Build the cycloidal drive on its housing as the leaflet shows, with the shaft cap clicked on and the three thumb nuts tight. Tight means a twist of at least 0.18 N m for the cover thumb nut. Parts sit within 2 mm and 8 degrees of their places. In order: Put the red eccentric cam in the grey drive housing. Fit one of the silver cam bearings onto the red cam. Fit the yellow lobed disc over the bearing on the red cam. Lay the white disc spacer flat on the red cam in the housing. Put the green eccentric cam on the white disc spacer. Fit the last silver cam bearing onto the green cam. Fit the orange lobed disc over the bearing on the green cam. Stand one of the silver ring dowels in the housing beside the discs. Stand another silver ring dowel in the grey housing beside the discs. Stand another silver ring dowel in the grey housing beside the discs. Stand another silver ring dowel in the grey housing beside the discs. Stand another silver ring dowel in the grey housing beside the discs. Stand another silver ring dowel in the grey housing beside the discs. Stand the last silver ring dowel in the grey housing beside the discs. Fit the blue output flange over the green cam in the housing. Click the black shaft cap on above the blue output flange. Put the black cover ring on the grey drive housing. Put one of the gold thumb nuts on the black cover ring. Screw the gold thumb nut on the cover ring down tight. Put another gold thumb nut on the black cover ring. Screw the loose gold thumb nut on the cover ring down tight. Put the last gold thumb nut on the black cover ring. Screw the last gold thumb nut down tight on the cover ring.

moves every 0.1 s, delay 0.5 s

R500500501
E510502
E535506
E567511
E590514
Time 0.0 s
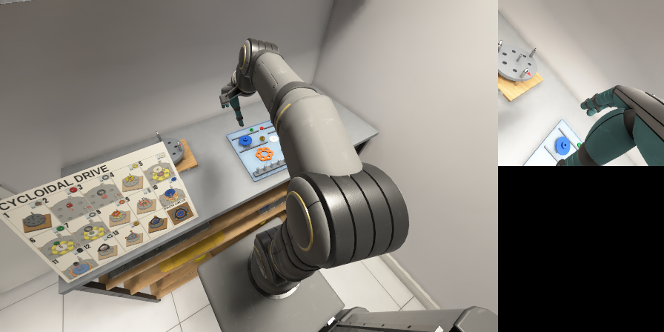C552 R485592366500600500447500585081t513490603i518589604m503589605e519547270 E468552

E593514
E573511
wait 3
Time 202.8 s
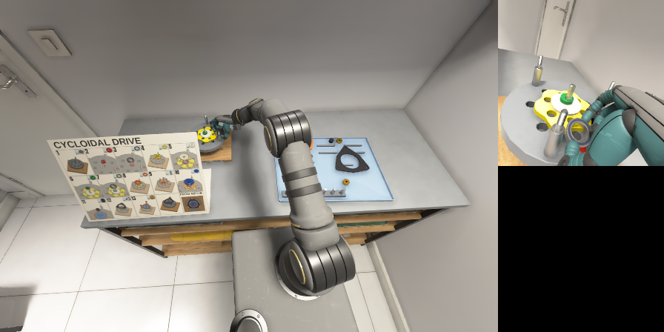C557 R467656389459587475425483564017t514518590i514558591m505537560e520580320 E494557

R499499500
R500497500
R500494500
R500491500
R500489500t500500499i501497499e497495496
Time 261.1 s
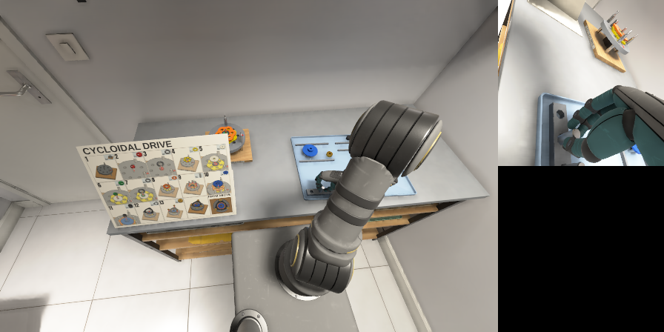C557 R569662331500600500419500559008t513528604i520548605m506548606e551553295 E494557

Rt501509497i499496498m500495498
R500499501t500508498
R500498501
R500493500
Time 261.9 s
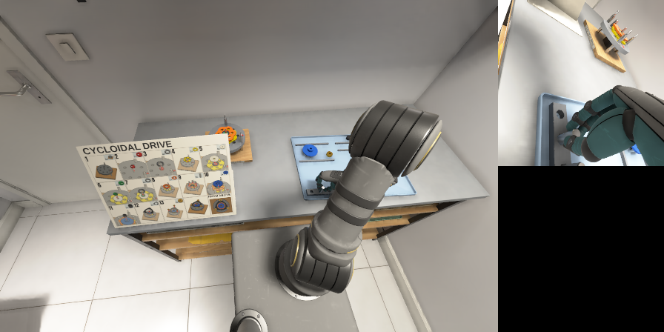C557 R569662331500600500419500559005t514529604i520546605m506546606e551553295 E494557

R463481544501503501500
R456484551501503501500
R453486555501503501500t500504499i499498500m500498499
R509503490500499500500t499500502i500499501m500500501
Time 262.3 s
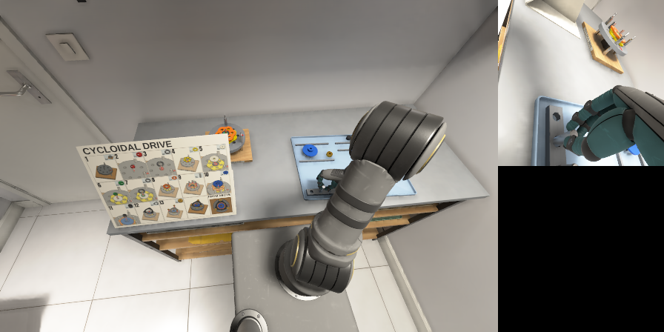C557 R569659332500600500419500559005t513529604i520546605m506545605e550552292 E494557

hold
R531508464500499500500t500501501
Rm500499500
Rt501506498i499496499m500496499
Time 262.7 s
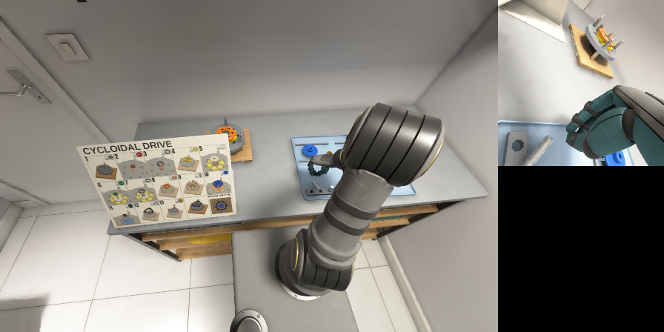C557 R559652344500600500421500561000t513534603i520543604m505542604e545550289 E494557

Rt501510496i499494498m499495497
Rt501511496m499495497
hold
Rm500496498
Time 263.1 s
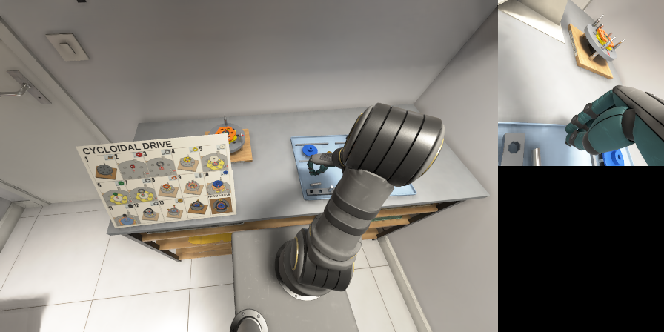C557 R561653341500600501420499561000t513534605i520543605m505542605e546550289 E494557

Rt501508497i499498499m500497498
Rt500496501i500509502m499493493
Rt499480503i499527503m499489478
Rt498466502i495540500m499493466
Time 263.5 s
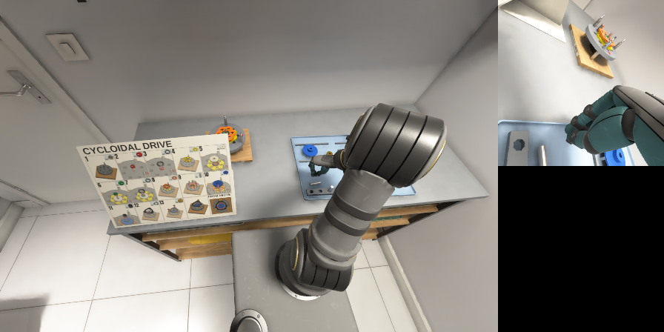C557 R561653341500600500421500561000t513536604i520541605m505540604e546550289 E494557

Rt499466500i495534498m500501467
Rt501472498i496524496m502506480
Rt501481497i496512497m501503494
Rm501502497
hold
R501500501499501501500t500507500i499495501
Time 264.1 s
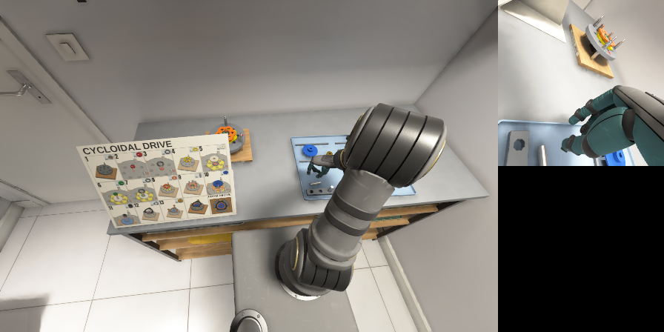C557 R561653341500600500421500561015t513520607i520565609m503530583e546550289 E494557

R502499501499502503500t499514501i499490501
R503499502497505506500t499515501i499488501
R504500502495509509500t500513500i500491499
R505503502492513512500t500511500i500492499
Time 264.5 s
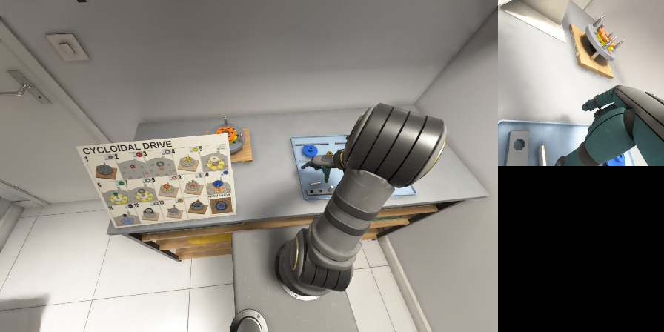C557 R561653341500600500421500561058t513492604i514588604m505535564e546550289 E494557

R506505502491515514500t500511500i500490500
R506506502490516516500t500511500i500488500
R507506502490516516500t500509500i500488500
R507506501490516516500t500508500
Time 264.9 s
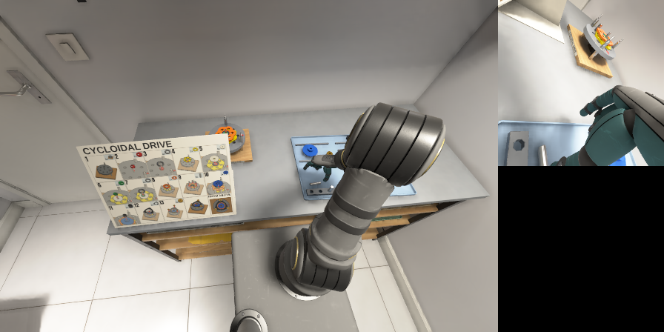C557 R562653341498600499422499562043t513502605i513578606m505537562e547550290 E494557

R507506501490516516500t500503500i500494500
R507506501490516516500t500503500i500496500
R507506502490517516500t501506498i501493498m500500499
R507507501490517515500t500502500i500499500m499500500
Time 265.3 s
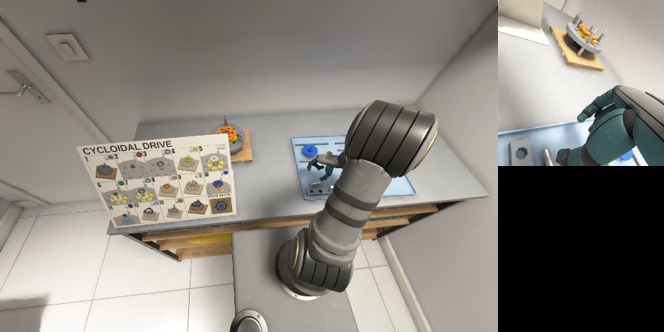C557 R563654341483598492433494574024t513515605i513566606m505537562e549553295 E494557

R506507501490517515500
R506507500491516515500m500500501
R506506501491516515500
R506508500492514514500
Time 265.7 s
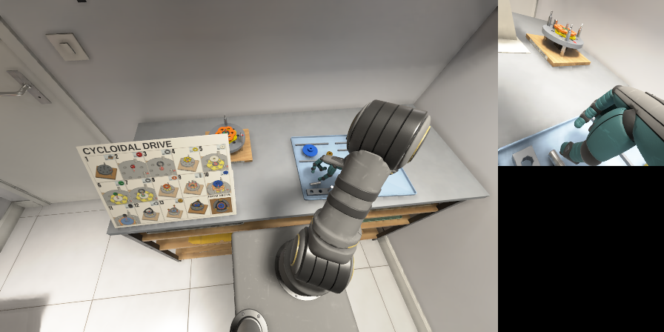C557 R564656341463592486448493585013t513521605i513557605m505537562e554557300 E494557

R505510500493512512500
R503512500495508508500e508514511
R501513500497505505500
R500510500
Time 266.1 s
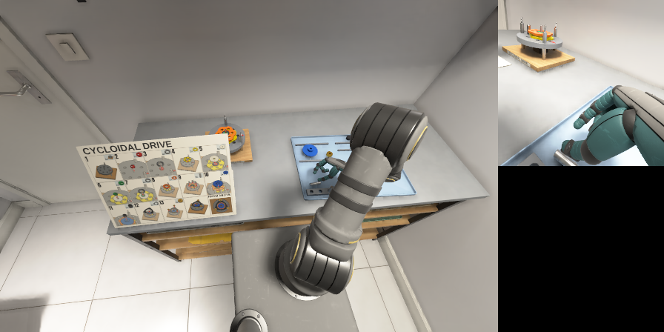C557 R566658342445582484466495594010t513523605i513556605m505537562e558562304 E494557

R500507500
hold
hold
hold
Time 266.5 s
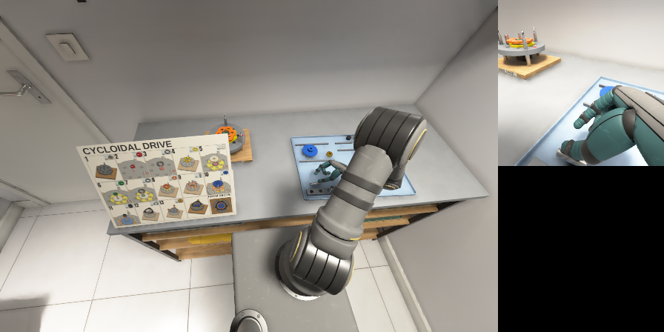C557 R567660342432572487480499598011t513523605i513556605m505537563e562566307 E494557

R500503501
R500506501
R500509500
R500511500
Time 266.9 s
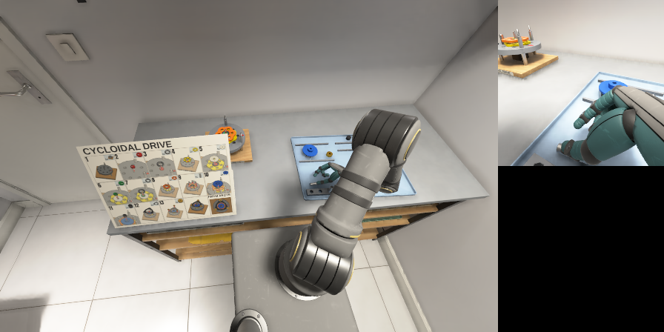C557 R567663342430571487482500598011t513523605i513556605m505537563e563569309 E494557

R500511500
R500511500
R500510500
R500508500
R500506500
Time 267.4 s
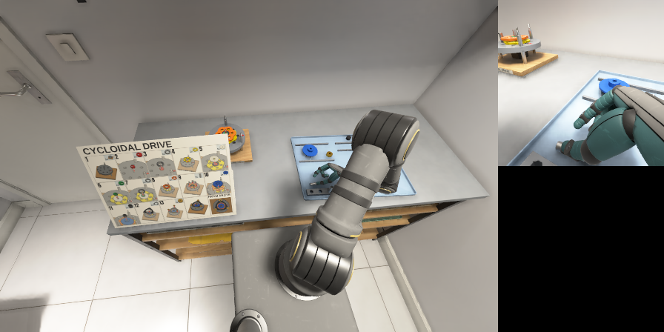C557 R567665342430571487482500598011t513523605i513556605m505537563e564570310 E494557

R500504501
hold
hold
hold
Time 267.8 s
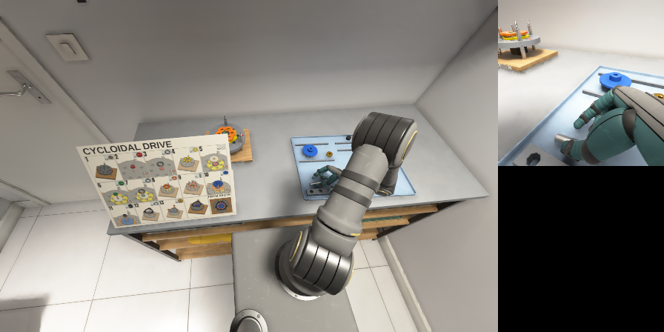C557 R567668342430571487482500598011t513523605i513556605m505537563e565572311 E494557

Rt499506500i500495500
hold
Rt499507500i500494500
Rt499506500i500494500
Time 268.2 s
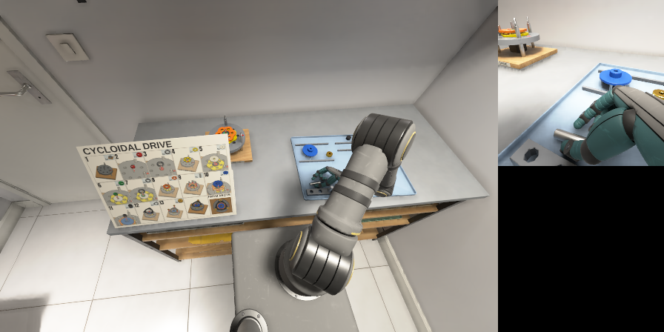C557 R567670342430571488482500598011t514523605i513556605m505537563e566573312 E494557

Rt499506500i501494500
Rt499503499i500496499
Rt499507497i501493497m500500498
R499500500t500511495i502489495m500500497
R499499500t500511496i502490496
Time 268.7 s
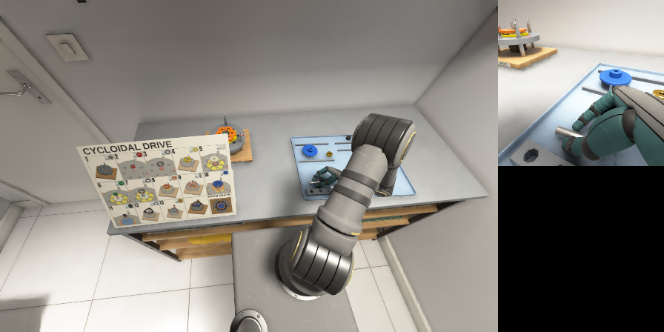C557 R567670342430571488482500598004t514528605i513552606m505537563e566573312 E494557

R500497500t500510497m500500497
R500495500t500506498i501494498m500500497
R500493500t500505499i500495499
R500491500m500500497
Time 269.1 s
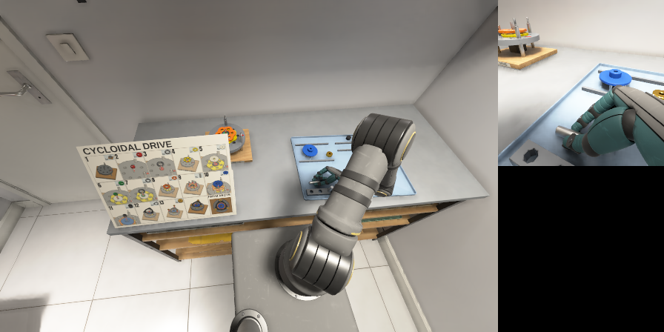C557 R567670342430571488482500598002t514529605i513550606m505537563e566573312 E494557

R500488500m500500499
R500487500
R500486500
R500488500
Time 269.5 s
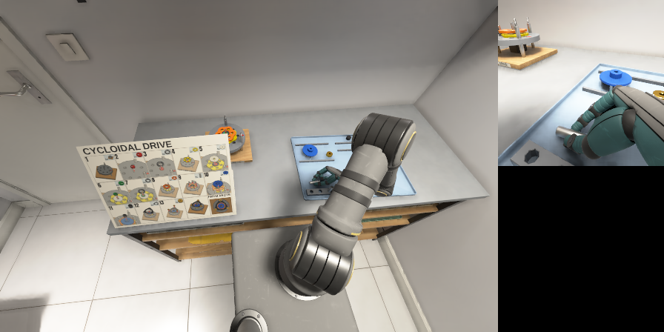C557 R567669342430571488482500598001t513530605i514549605m505537559e565573311 E494557

hold
hold
hold
hold
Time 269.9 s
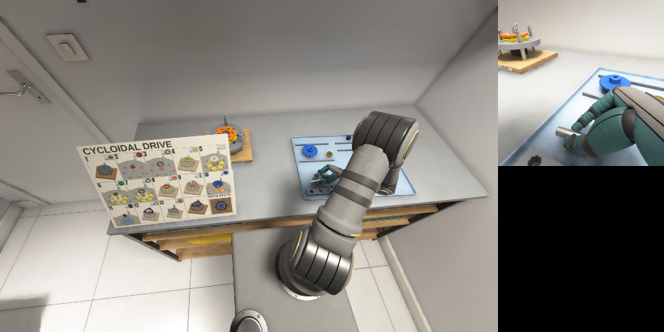C557 R567666342430571488482500598001t513530605i513550606m505537557e564570310 E494557

R500495501
R500490501500500499500
R502486504500501496500
R505486507500502493500
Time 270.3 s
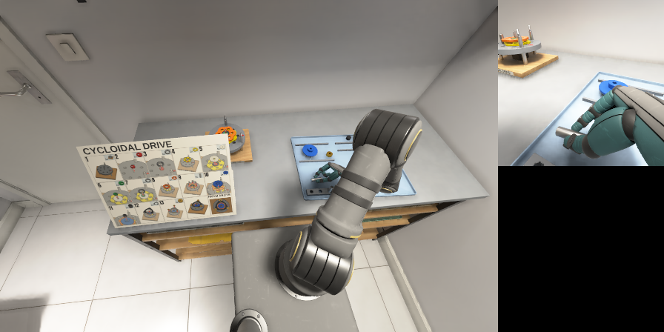C557 R567663342430571487482500598001t513530605i513550606m505537557e563568309 E494557

R509489512499503489500
R512492516499504485500
R514494519499504482500
R514496520499505480500
R515496521498505479500
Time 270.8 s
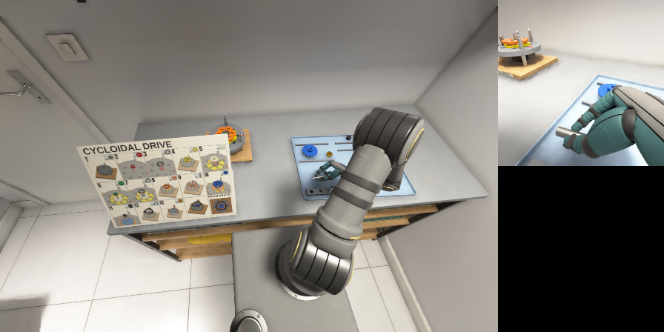C557 R567660342432572488483500599001t513530605i513550606m505537557e562566307 E494557

R515497521498506479500t501507498i501493498
R515497521498506479500t501508498i501492498m500500499
R515497521499506479500t502509497i502491497m500500498
R515497521499505479500t502510497
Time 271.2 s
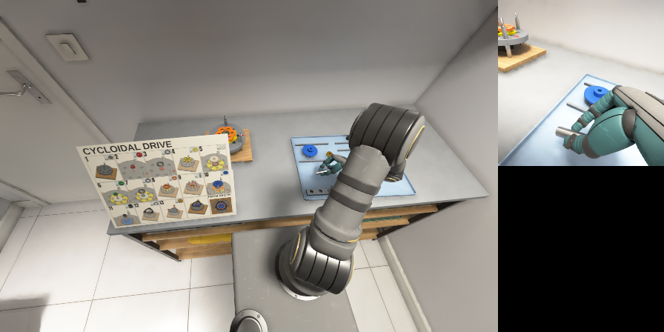C557 R571658347444582489487504599001t513530605i513550606m505537557e558562305 E494557

R515497522499505479500i502490496m500500498
R515497521498505480500t501511496i501489496m500501498
R515498521498506480500e482500503
R515498521498506479500
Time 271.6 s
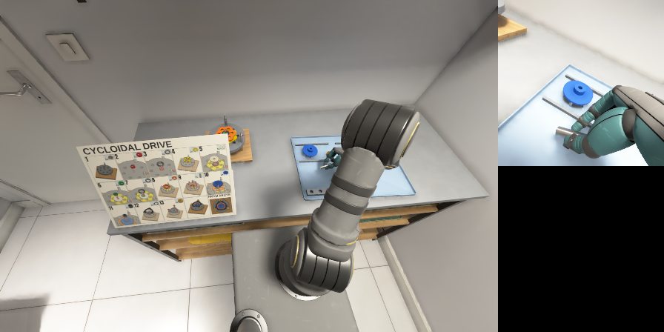C557 R577658354464593490495509600001t513530605i513550606m505537556e552558302 E494557

R514498522499506479500
R514498522499505479500
R515498521499505479500
R515498521498505479500
